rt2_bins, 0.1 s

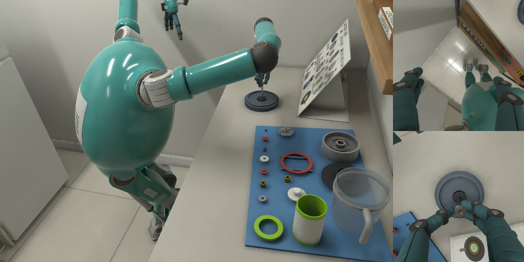R 531 -110 105, -1 0 -100, 82 57 -1, 13, tips 0 -16 145, 12 13 147, -12 16 147. L 287 236 278, 0 0 -100, 0 -100 0, 126, tips 0 75 145, 12 -74 147, -12 -74 147. Base. Camera -142 -1112 767, 27 75 -60, 91 -40 -9

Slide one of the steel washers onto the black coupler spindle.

0 128 128 128 128 128 128 255 128 128 128 128 128 128 128 128 128 128 128 128 128 128 128 0 128 128 128 128 128 128 128 128 128 128 128 128
